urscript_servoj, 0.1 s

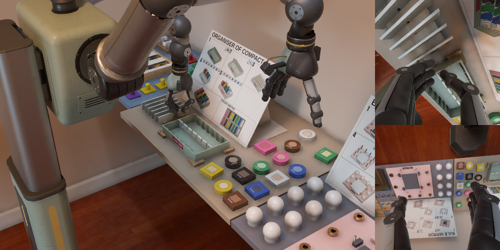R joints 3 137 -4 107 -73 45 21, 390 -502 425, 0 0 -100, 0 100 0, 126, tips 0 -75 145, 23 74 147, 0 74 147, -23 74 147. L joints 96 29 -119 108 -65 0 -50, 458 138 75, -5 0 -100, 80 -60 -4, 9, tips 0 14 144, 23 -13 146, 0 -13 146, -23 -13 146. Torso joints 778. Base. Camera -323 -1212 1020, 43 72 -55, 85 -53 -3
servoj([0.0561, 2.3995, -0.0620, 1.8677, -1.2789, 0.7878, 0.3679]) # right
rq_move(0) # right
set_thumb([0.000, -0.075, 0.145]) # right
set_index([0.023, 0.074, 0.147]) # right
set_middle([0.000, 0.074, 0.147]) # right
set_ring([-0.023, 0.074, 0.147]) # right
servoj([1.6770, 0.4992, -2.0725, 1.8782, -1.1257, 0.0023, -0.8651]) # left
rq_move(237) # left
set_thumb([0.000, 0.014, 0.144]) # left
set_index([0.023, -0.013, 0.146]) # left
set_middle([0.000, -0.013, 0.146]) # left
set_ring([-0.023, -0.013, 0.146]) # left
set_torso([0.778])
set_base([0.000, 0.000, 0.0000])

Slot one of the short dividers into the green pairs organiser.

servoj([1.7006, 0.5771, -2.1113, 1.8988, -1.0958, -0.0022, -1.0900]) # left
rq_move(238) # left
set_index([0.023, -0.012, 0.146]) # left
set_middle([0.000, -0.012, 0.146]) # left
set_ring([-0.023, -0.012, 0.146]) # left
set_base([0.000, 0.000, -0.0003])
